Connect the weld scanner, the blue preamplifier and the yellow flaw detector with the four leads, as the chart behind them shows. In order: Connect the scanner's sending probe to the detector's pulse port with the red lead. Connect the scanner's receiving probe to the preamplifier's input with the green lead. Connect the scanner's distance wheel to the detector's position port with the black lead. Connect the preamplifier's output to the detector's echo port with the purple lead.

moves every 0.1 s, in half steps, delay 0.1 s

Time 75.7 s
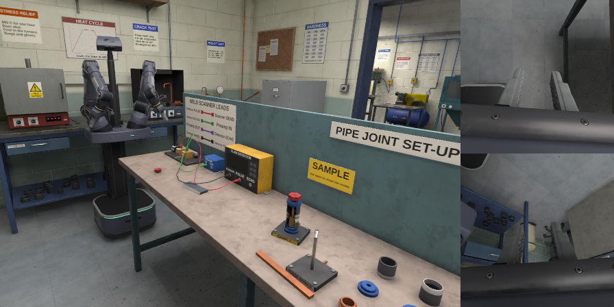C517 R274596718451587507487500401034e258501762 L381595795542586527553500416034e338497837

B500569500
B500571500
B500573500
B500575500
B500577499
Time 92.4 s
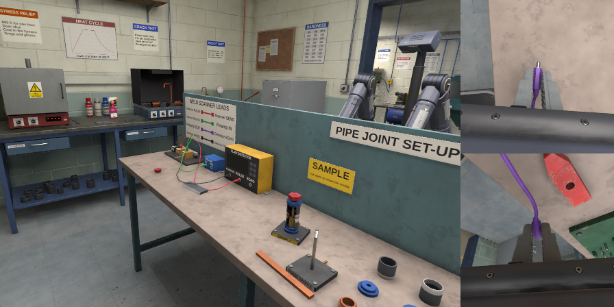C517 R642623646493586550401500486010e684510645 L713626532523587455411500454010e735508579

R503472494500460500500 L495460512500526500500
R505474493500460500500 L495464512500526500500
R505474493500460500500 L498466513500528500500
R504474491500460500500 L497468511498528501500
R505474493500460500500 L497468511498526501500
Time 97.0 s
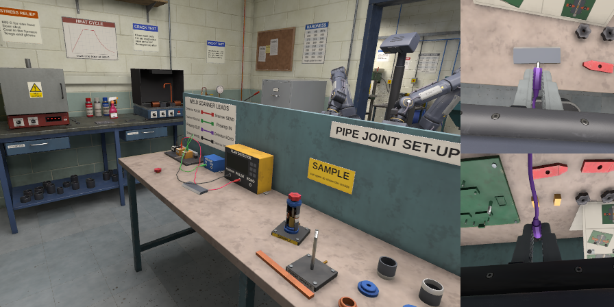C517 R635585654460587470560500420010e682502737 L689585582460586470440500580010e784501602

B498446500
B497442500
B497440500
B497437500
B497434499
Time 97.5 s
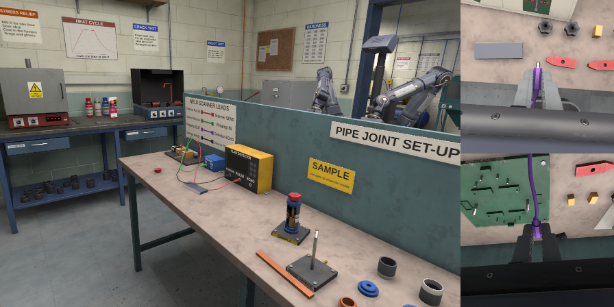C517 R619585678460587470560500420010e666502761 L672585607460586470440500580010e768501626

B497432499
R502498499 B497428500
B497427500
B497425500
B497424499
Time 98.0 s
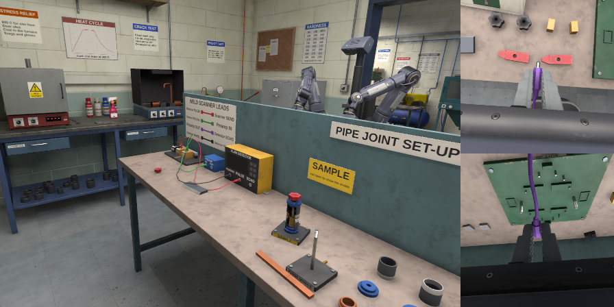C517 R598585708460587470560500420010e645502790 L651585637460586470440500580010e748501655

B496422499
B496421500
R500500504498498501500 B497422500
R504498498 B497419500
R499500503500500500500 B496420499
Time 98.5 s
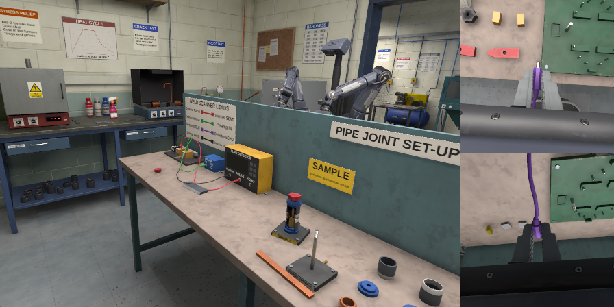C517 R575585741460587470561500420010e623502823 L629585670460586470440500580010e725501688

B496421500
B496420500
B497421500
B497423499
B497422499
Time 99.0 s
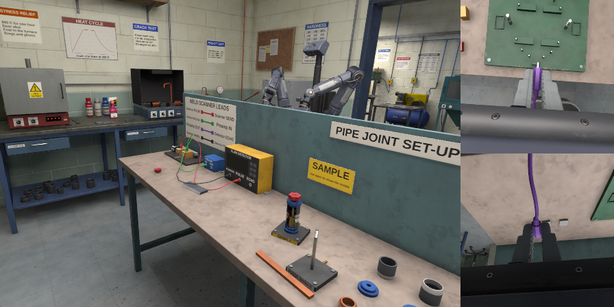C517 R551585776460587470560500420010e600502858 L605585704460586470440500580010e702501722

B496425499
B496426500
R503498501 B497429500
B497430500
B497433500
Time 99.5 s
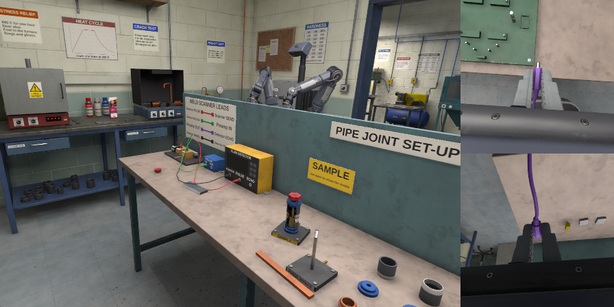C517 R530585807460587470560500420010e578502890 L583585736460586470440500580010e680501754

B497435500
B497438499
B497440499
B498444500
B498449500
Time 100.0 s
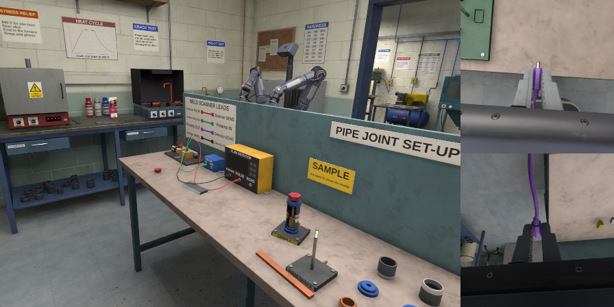C517 R511585835460587470560500420010e559502917 L565585763460586470440500580010e661501781

B498453500
B498455500
B498459500
B498464499
B499469500
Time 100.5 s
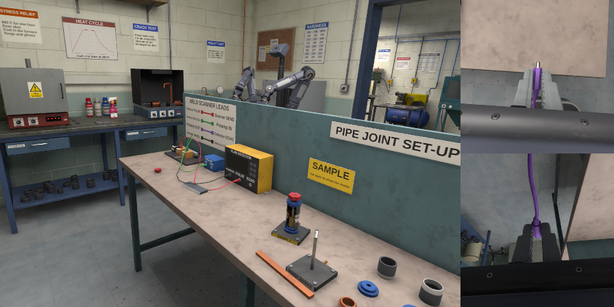C517 R498585854460587470560500420010e545502938 L551585782460586470440500580010e647501802

B499472500
B499477500
B499481500
B499485500
B500490500
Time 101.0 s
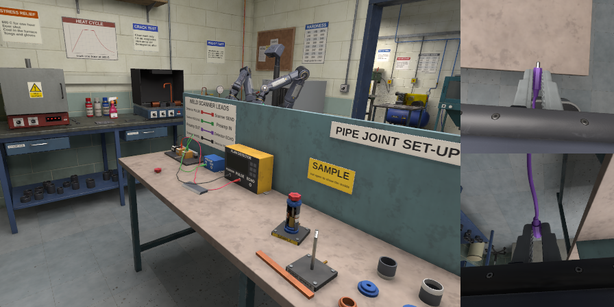C517 R491585864460587470560500420010e538502949 L544585793460586470440500580010e639501813

B500495500
B500497501
B499495506
B499490513
B499483520
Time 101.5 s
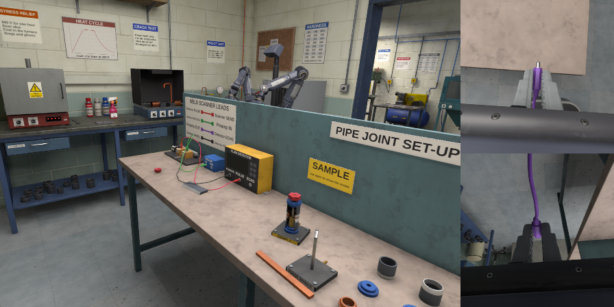C517 R490585866460587470561500421010e535502951 L544585794460586470440500580010e638501816

B498477527
B498472534
B498467541
B498462546
B497457552
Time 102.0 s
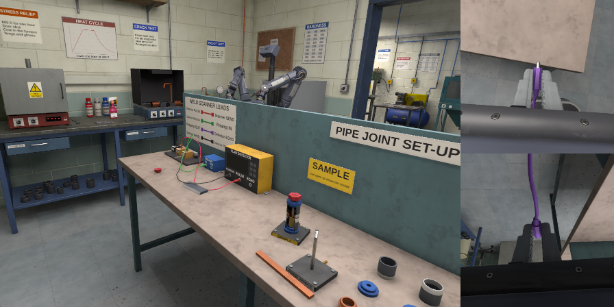C517 R485585865464587465570500428010e522502955 L547585801464586465431500572010e638501831

B497453557
B497449563
B498443569
B498440573
B498437576
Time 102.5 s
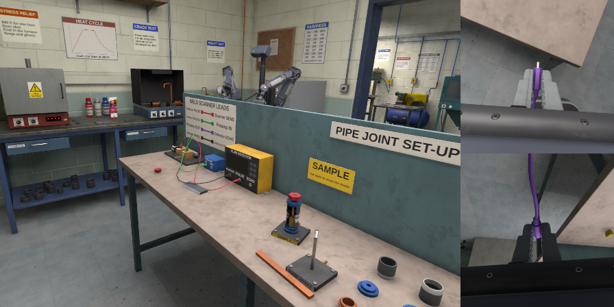C517 R477585862473587458584500446010e494502958 L552585813472586458416500555010e634501862

B498435580
B498431585
B498430586
B498428587
B498426589
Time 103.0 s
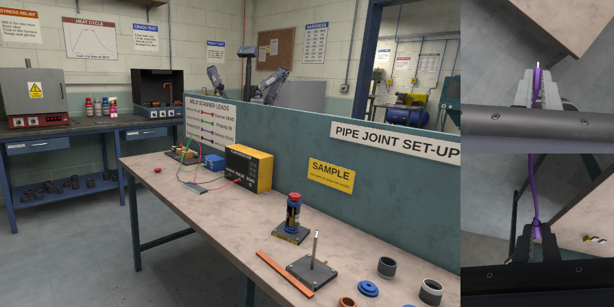C517 R468585856486587452596500473010e457502953 L554585831486586452404500528010e619501901

B498427588
B498427589
B498428588
B498429587
B498430586
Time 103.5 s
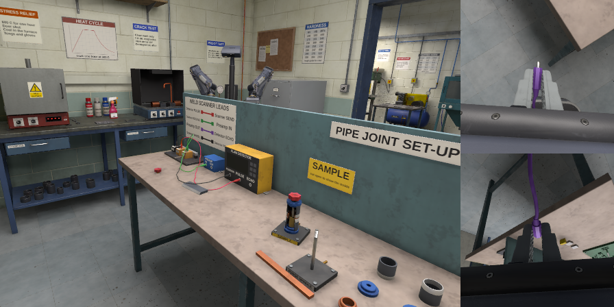C517 R460585847502587450600500504010e419502935 L550585850502586450400500496010e589501937

B498432582
B498435579
B498437577
B498440573
B498442570
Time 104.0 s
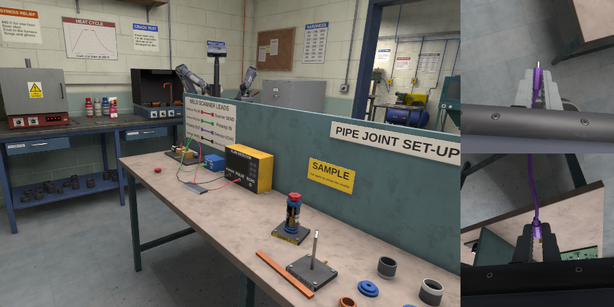C517 R457585836516587453594500533010e392502909 L541585865516586452405500468010e554501960

B498448563
B497451560
B497458551
B497461548
B498467540
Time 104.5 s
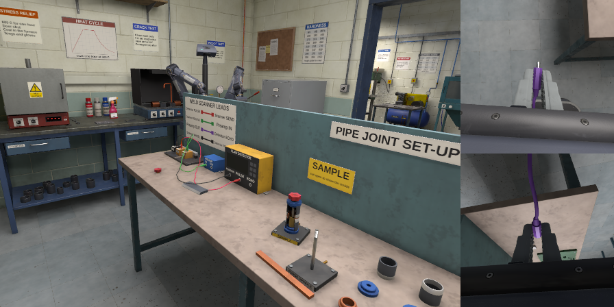C517 R455585828526587457585500552010e376502883 L532585874526586457414500448010e522501970

B498472535
B499478527
B499484520
B499489513
hold
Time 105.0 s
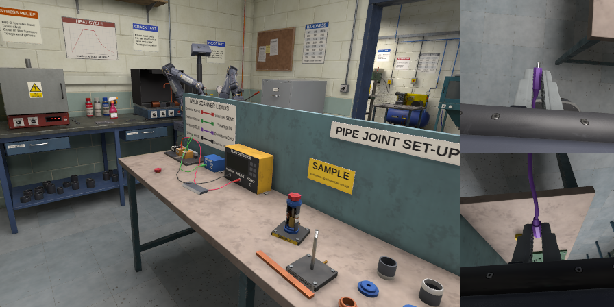C517 R456585823530587460579500561010e370502869 L527585878531586460420500439010e506501972

B500497502
B500494500
B500488500
B500483499
B500478500
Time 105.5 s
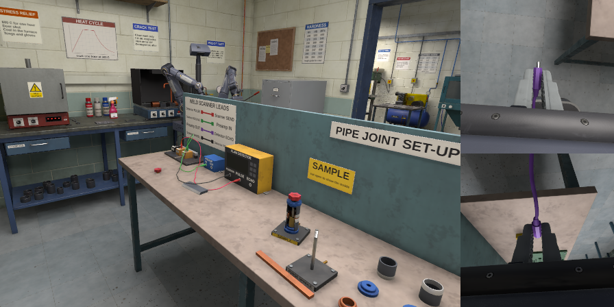C517 R454585822530587460579500561010e368502866 L525585876531586460421500439010e502501971

B500473500
B500468500
B500463499
B500458500
B500454500
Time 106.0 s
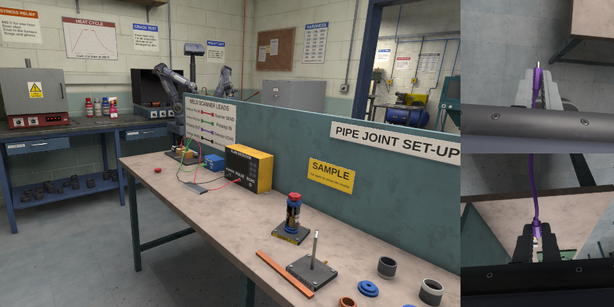C517 R441585812530587460579500561010e356502857 L512585866531586460421500439010e491501961

B500449500
B500446499
B500441499
B500438499
B500435500
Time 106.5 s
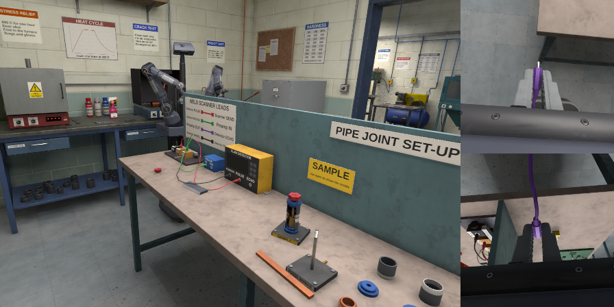C517 R419585795530587460579500561010e335502841 L490585849531586460421500439010e470501945

B500433500
B500430499
B500426499
B500425499
B500425500
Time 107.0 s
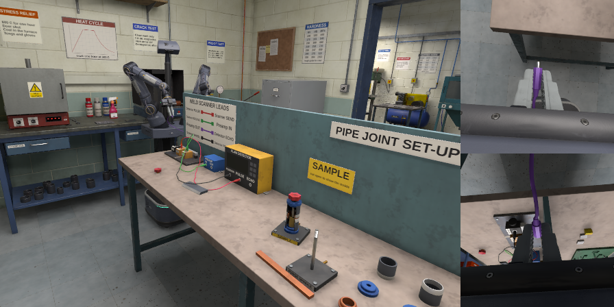C517 R390585772530587460579500561010e307502820 L461585827531586460421500439010e441501923

B500422500
B500422499
B499421499
B500422499
B500423500
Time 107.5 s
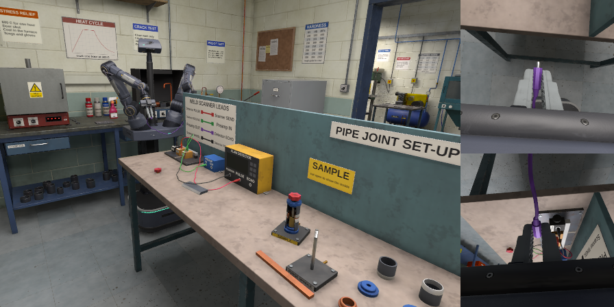C517 R357585748530587460579500561010e275502795 L428585802531586460420500439010e409501898

B500421499
B500423499
B500424499
B500426500
B500429500
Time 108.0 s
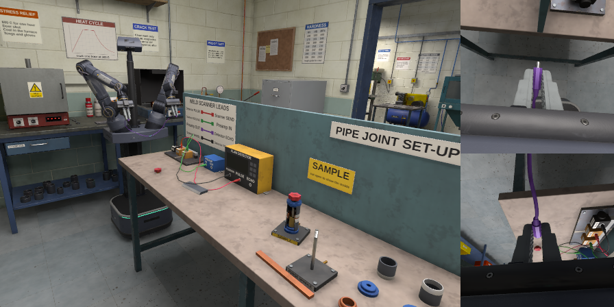C517 R325585723530587460579500561010e243502771 L397585777531586460420500440010e378501874

B500432499
B500434499
B500435499
B500439500
B500443500
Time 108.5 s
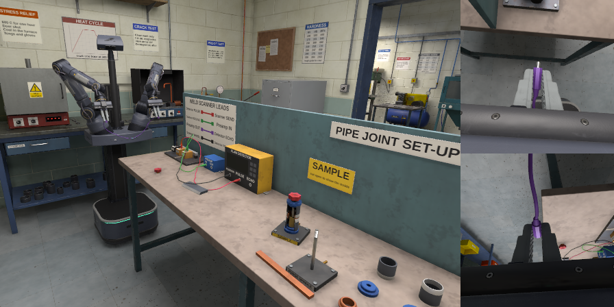C517 R297585702530587460580500561010e214502750 L369585756531586460420500440010e350501852

B500447500
B500451499
B500456499
B500460500
B500465500
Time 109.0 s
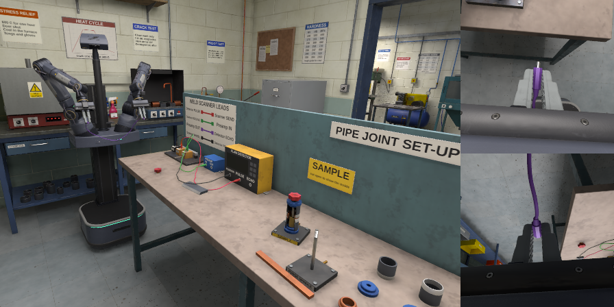C517 R277585687530587460580500560010e193502734 L348585740530586460420500440010e328501836

B500470500
B500474500
B500480500
B500485500
B500491500
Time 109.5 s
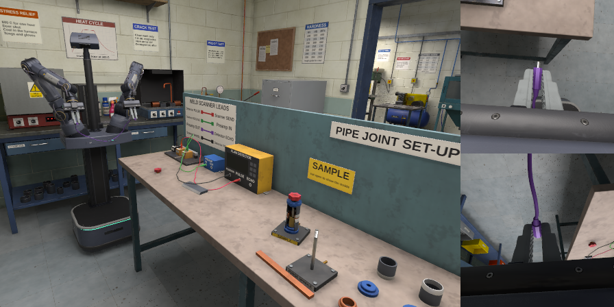C517 R265585678530587460580500560010e181502725 L337585732531586460420500440010e316501827

B500496500
B500497503
B501493509
B502487516
B502481523
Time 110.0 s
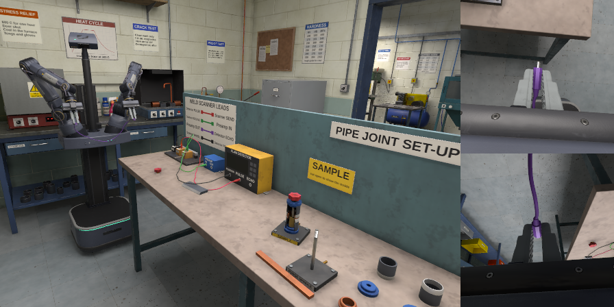C517 R265585677530587461579500562010e179502722 L336585732531586460421500439010e313501826

B503474530
B504469537
B505464544
B506460550
B507455556
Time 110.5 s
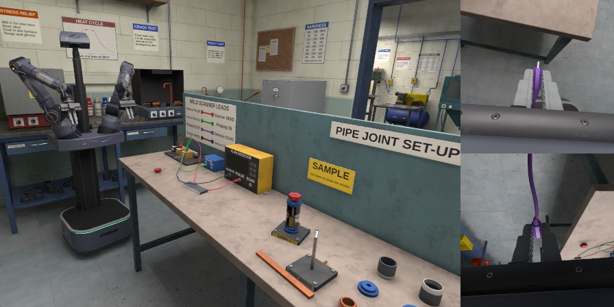C517 R268585670535587465570500571010e177502705 L331585733536586465429500429010e298501824

B508451561
B509447566
B510442571
B511438575
B512435580
